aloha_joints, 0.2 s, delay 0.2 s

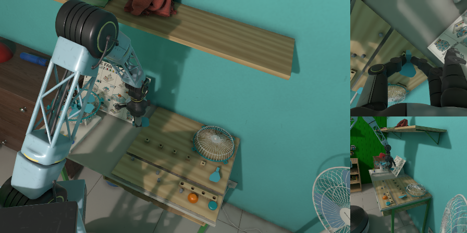R joints 39 31 4 117 2 26 -42, 565 -334 196, 12 -2 -99, 99 10 12, 8, tips 0 -17 176, 30 103 173, 0 14 178, -30 95 176. Torso joints 568. Camera -314 -244 1151, 67 -22 -71, -18 -97 14
[0.673, 0.534, 0.078, 2.043, 0.031, 0.456, -0.739, 0.05, 0.000, -0.017, 0.176, 0.030, 0.103, 0.173, 0.000, 0.014, 0.178, -0.030, 0.095, 0.176, 0.568]

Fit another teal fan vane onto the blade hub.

[0.699, 0.528, 0.294, 2.001, -0.077, 0.564, -1.195, 0.00, 0.000, -0.002, 0.169, 0.030, 0.108, 0.170, 0.000, -0.011, 0.166, -0.030, 0.095, 0.176, 0.568]
